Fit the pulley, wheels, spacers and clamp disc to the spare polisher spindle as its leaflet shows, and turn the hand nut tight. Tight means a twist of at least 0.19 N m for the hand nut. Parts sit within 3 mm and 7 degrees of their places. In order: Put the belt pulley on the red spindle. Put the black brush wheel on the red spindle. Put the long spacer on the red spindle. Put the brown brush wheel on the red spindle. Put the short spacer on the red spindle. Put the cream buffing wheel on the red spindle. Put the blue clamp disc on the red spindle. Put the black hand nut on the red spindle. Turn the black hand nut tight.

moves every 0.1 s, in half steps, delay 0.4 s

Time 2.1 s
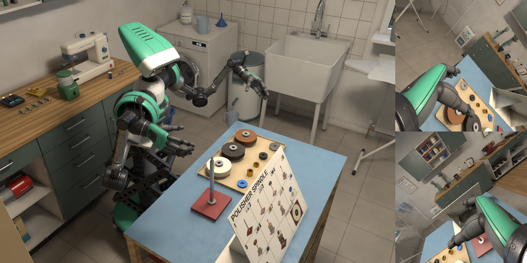C536 R484684493589531533533503406096t515488623i521606624m504606625r487607622l472604602e407751509 L570717628501532405407465487096t515512623i521394624m504394625r487393622l472396602e497759693

hold
Lm500502500
Li498500500m500519499r500511501l500502501
Li496500500m500544485r500542494l502524507
Li495500500m502555462r502563467l506554496
Lm502541456r503551448l507561468
Li498500500m502517469r502523457l505538455
Ll501510466
Lm500501494l500499484
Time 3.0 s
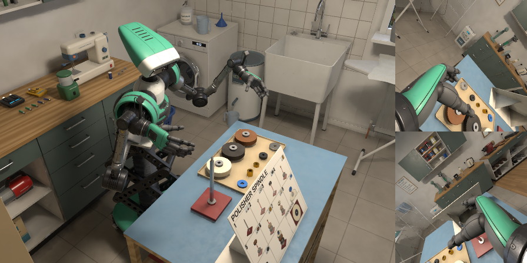C536 R484684493589531533533503406096t515488623i521606624m504606625r487607622l472604602e407751509 L570717628501532405407465487081t515512623i517394624m504439609r488438613l474423609e497759693

Lm500500496r500500498
R498494500 L500494500r500499496l501500496
R498484500e512490500 L498482500e498484500
R496470502e518480500 L498468500r500500498e494468502
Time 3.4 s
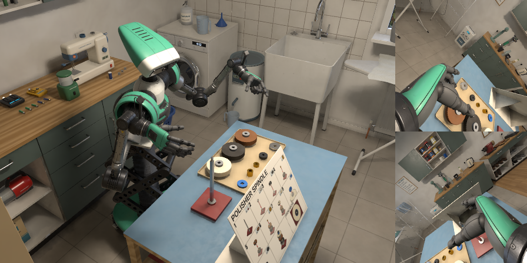C536 R484684493589531533533503406096t515488623i521606624m504606625r487607622l472604602e407751509 L570717628501532405407465487072t515512623i515395624m506456578r490461570l478461563e497759693

R496456502500500498500e516466502 L496454502500500498500r500500499e490452502
R496450502e512456498 L496448502e492446502
R498442500e512448494 L498440500e496442500
R500448500e510450498 L500448500e494444500
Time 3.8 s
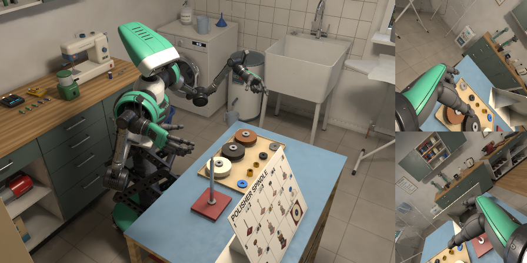C536 R484682493589531533533503406096t515488623i521606624m504606625r487607622l472604602e408750508 L570715628501532405407465487072t515512623i515395624m506456575r490460567l479461559e497758693

R502454500e506456502 L502456500e490448500
R502454500e504456502 L500456500e490450500
R500454502e504456502 L500456500e492450498
R500456500e504458504 L500456500e492452498
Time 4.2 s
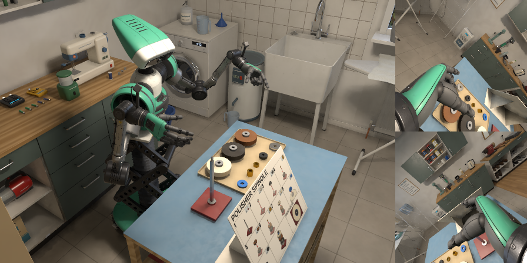C536 R483670493590530533534503406096t515488623i521606624m504606625r487607622l472604602e411739507 L570703628501532405407466487072t515512623i515395624m506456575r490460567l479461559e496745693

R500458500e504458504 L500458500e492452500
R502456500e506458504 L502458500e492452500
R500454500e506456502 L502456500e494450500
R502456500e506458504 L500456500e494452500
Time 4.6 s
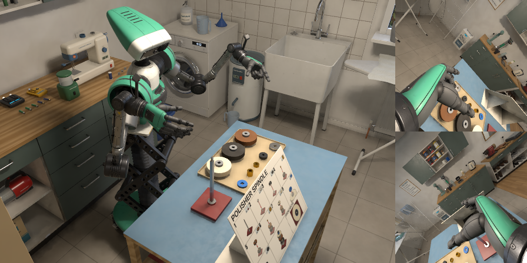C536 R484663493590530533533503406096t515488623i521606624m504606625r487607622l472604602e412732508 L570695628501533405407466487072t515512623i515395624m506456575r490460567l479461559e495737693

R500460500e508460504 L500460500e492454500
R502458500e510460504 L500460500e494454498
R502458500e512458504 L502458500e494454498
R502464500e512464508 L502464500500500502500e492456498
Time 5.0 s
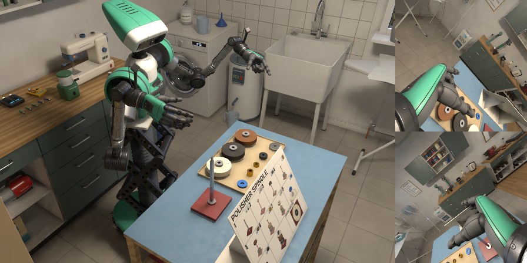C536 R484653493590530533533503406096t515488623i521606624m504606625r487607622l472604602e413724508 L570686628501533405407466487072t515512623i515395624m506456575r490460567l479461559e493727693

R502476500500500502500e514476514 L502478500e488466500
Re514490510
hold
hold
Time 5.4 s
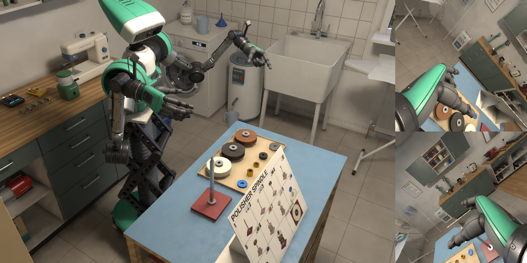C536 R484645493590530533533503406096t515488623i521606624m504606625r487607622l472604602e416714510 L570677628501533405407466487072t515512623i515395624m506456575r490460567l479461559e492716693

hold
hold
hold
R498498500 B500498498
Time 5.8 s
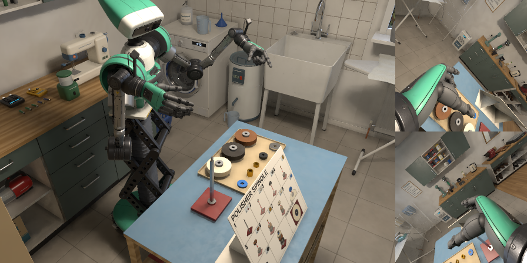C536 R484644493589531533533503406096t515488623i521606624m504606625r487607622l472604602e417712511 L570677628501533405407465487072t515512623i515395624m506456575r490460567l479461559e491714693

B500492493
B500483486
B500474478
B500465471
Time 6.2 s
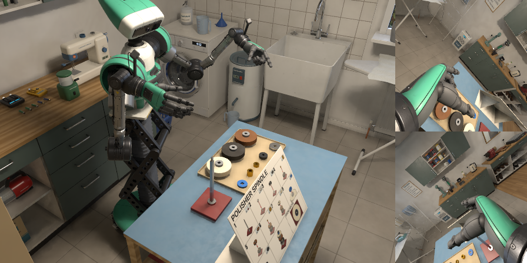C536 R485644493589531533533503406096t515488623i521606624m504606625r487607622l472604602e417712511 L570677628501533405407465487072t515512623i515395624m506456575r490460567l479461559e491714693

B499457464
B499451460
B499447456
B499445453
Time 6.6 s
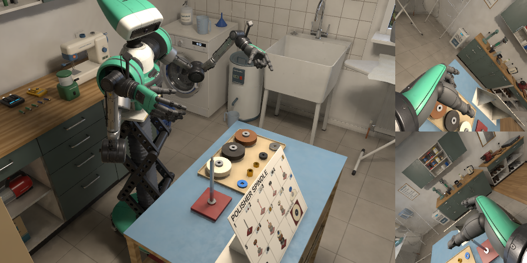C536 R475643481591531527528503404096t515488623i521606624m504606625r487607622l472604602e409712502 L569677612496532405407465492072t515512623i515394624m506456575r490460567l479461559e493714680

B498443451
B498444452
B498445455
B499450458
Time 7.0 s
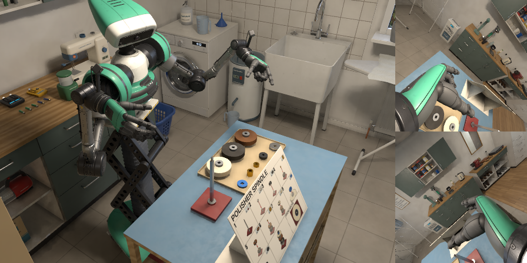C536 R453644455594531516516503401096t515488623i521606624m504606625r487607622l472604602e390712485 L561677574485533407406465503072t515512623i515394624m506456575r490460567l479461559e494714651

B499455462
B500462468
B500470475
B500479482
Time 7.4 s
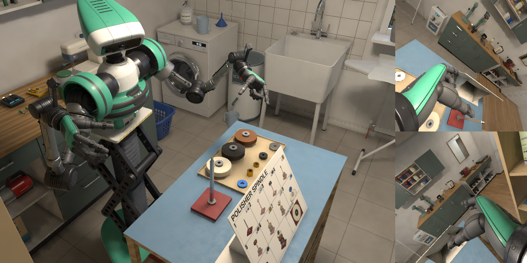C536 R426644431595531505504503400096t515488623i521606624m504606625r487607622l472604602e367712469 L548677535473533410407465515072t515512623i515394624m506456575r490460567l479461559e492714621

B500489490
hold
hold
hold
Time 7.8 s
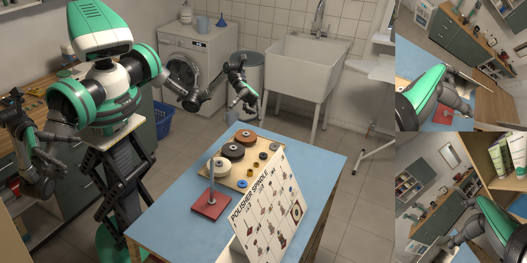C536 R409644419595531498496503400096t515488623i521606624m504606625r487607622l472604602e353712461 L539676513466533412409465522072t515512623i515394624m506456575r490460567l479461559e489714603

hold
hold
hold
hold
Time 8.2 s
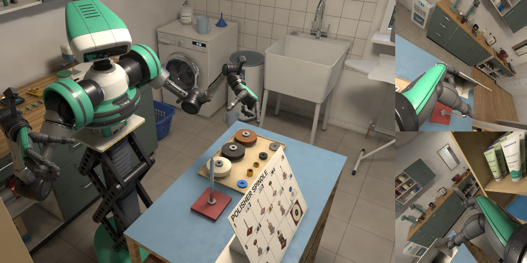C536 R408643419595531497496503400096t515488623i521606624m504606625r487607622l472604602e352712461 L539677513466532412409465523072t515512623i515394624m506456575r490460567l479461559e489714602

hold
L506500498
L522494480504498494500t500494501i500505501
L543488459508496486500t500489501i500511501
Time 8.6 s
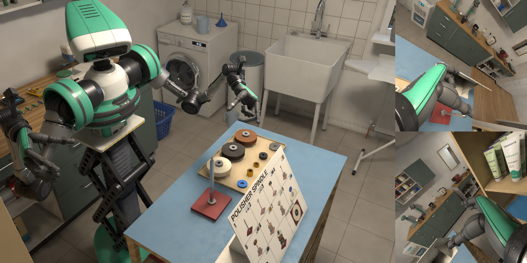C536 R408644418595531497496503400096t515488623i521606624m504606625r487607622l472604602e352712461 L538676512466533412409465523072t515512623i515394624m506456575r490460567l479461559e489714602

L561482441512494482500t500488501i500512501
L571482433514492480500i500506500
L575482429516490478500t500494500i500505500
L575482429516490478500i500505501m500500499
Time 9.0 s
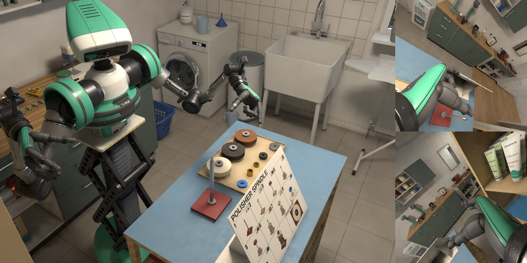C536 R408643419595531497496503400096t515488623i521606624m504606625r487607622l472604602e352712461 L542676509468536412407469521063t515506624i515401625m506456575r490460567l479461559e491710599

L575482431514490476500t500486500i500515500m500500497r500500497l500500499
L575480431514490476500t500499500i500501500m500501500r500500499l500500501
L571482431514492478500m500500501l500500501
L567482435512492480500r500500501l500500501
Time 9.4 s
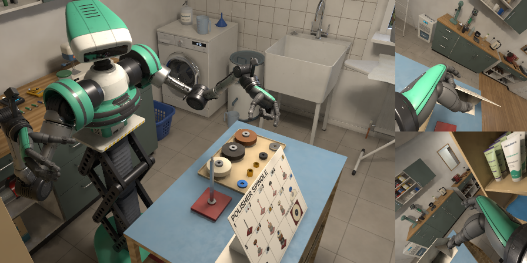C536 R408644419595531497496503400096t515488623i521606624m504606625r487607622l472604602e352712461 L557673495478549416403480514050t515497624i516410625m506456575r490460567l479461559e497697588

L559486445510492482500
L547488457508492484500
L526492474506494490500
hold
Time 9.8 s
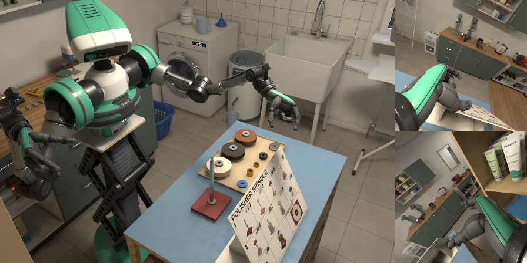C536 R408644419595531497496503400096t515488623i521606624m504606625r487607622l472604602e352712461 L572670482489560421401493509047t515495624i515411625m506456574r490460566l479461560e498679576

hold
hold
hold
L503518530502496500500t500496500i500504500
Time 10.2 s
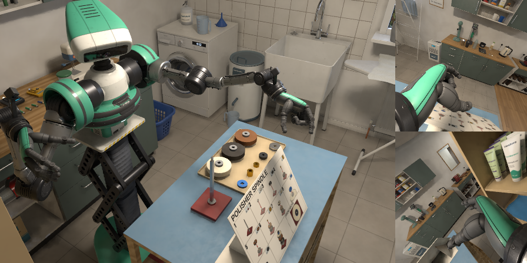C536 R408644419595531497496503400096t515488623i521606624m504606625r487607622l472604602e352712461 L578669476496564423400500506048t515496624i516411625m506456575r490460566l478461560e496667568

L505536562504492500500t500491500i500508500m500500497r500499498l500500498
L506554588506488502500t500499500i500501500m500501500r500500501l501500500
L506554596506488502500r500500501
L506558598508488502500m500500501l500500501
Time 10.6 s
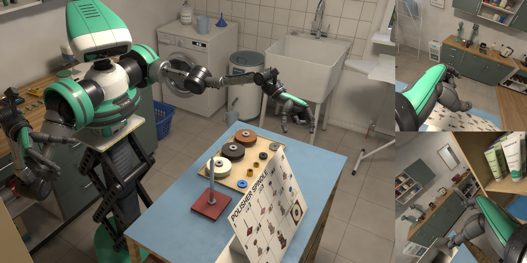C536 R408644419595531497496503400096t515488623i521606624m504606625r487607622l472604602e352712461 L578670477497564423400500504047t515495624i516412625m506456575r490460566l478461560e496670570

L504558598508490502500e505564578
L504558596508490502500e501556578
L506558598508488502500e495550578
L506558598506488502500
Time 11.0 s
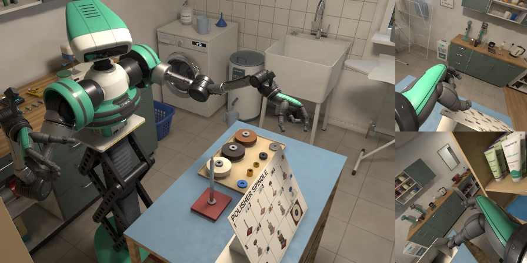C536 R408643419595531497496503400096t515488623i521606624m504606625r487607622l472604602e352712461 L580679493502567426400499497043t515493624i515413625m506457574r490460566l479461560e499684580

L506558598506488502500
L506558598508488502500
L506556596508488502500
L506556596508488502500
